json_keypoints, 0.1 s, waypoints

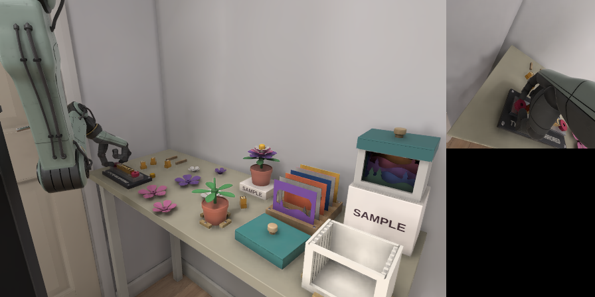R 89 485 32, -1 1 -100, 88 47 0, 9, tips 15 37 128, 26 75 131, 8 54 75, -14 52 68. Base. Camera 347 -583 419, 16 94 -30, 98 -17 -1
{"arm": {"points": [89.8, 484.4, 151.6, 76.5, 478.4, 31.7, 101.7, 492.0, 31.6], "thumb": [14.7, 36.9, 128.1], "index": [25.6, 75.5, 131.0], "middle": [8.4, 53.6, 75.4], "ring": [-14.2, 52.0, 67.8]}, "base": [0.0, 0.0, 0.000]}

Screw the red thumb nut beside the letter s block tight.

{"arm": {"points": [88.6, 483.3, 151.9, 78.8, 480.3, 31.9, 97.7, 487.1, 31.9], "thumb": [26.5, 56.5, 118.2], "index": [27.7, 54.6, 118.7], "middle": [8.4, 53.6, 75.3], "ring": [-14.3, 52.1, 67.8]}, "base": [0.1, 0.0, -0.001]}
